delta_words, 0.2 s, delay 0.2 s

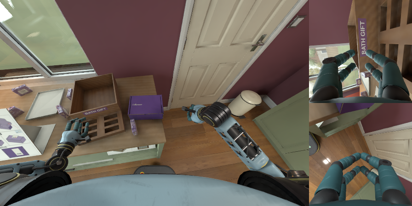R 208 504 282, 0 87 50, 29 -48 83, 0, tips 19 -6 131, 19 7 131, -19 6 131, -19 -7 131. L -393 514 234, -10 31 95, 3 95 -31, 23, tips 18 19 132, 19 -20 131, -19 -19 131, -19 20 131. Base. Head 0 54. Camera 1476, 0 82 58, 100 0 0

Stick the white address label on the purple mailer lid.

R left 3 up 3 near 5 tipaway 0 open 1t500502499i500496498m500496498r500504498 L left 3 near 5 tipaway 0 close 1i500500500m500500500r500500500 B436558508
